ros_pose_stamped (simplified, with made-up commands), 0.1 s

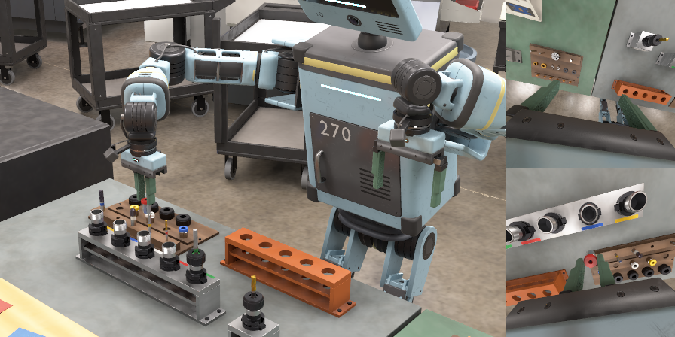R 490 -326 185, -1 0 -100, 0 -100 0, 24. L 457 357 402, 0 0 -100, 0 -100 0, 110. Base. Camera 1644 998 1021, -70 -59 -40, -65 76 0
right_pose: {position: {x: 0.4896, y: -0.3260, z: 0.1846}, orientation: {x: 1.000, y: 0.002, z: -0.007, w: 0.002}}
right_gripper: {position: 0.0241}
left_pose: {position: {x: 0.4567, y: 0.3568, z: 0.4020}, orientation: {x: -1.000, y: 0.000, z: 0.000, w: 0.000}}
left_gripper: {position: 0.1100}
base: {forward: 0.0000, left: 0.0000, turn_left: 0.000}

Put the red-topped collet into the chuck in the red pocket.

right_pose: {position: {x: 0.5138, y: -0.2774, z: 0.1916}, orientation: {x: 1.000, y: 0.003, z: -0.006, w: 0.000}}
right_gripper: {position: 0.0003}
left_pose: {position: {x: 0.4570, y: 0.3566, z: 0.4013}, orientation: {x: -1.000, y: 0.000, z: 0.000, w: 0.000}}
base: {forward: 0.0001, left: 0.0000, turn_left: 0.000}
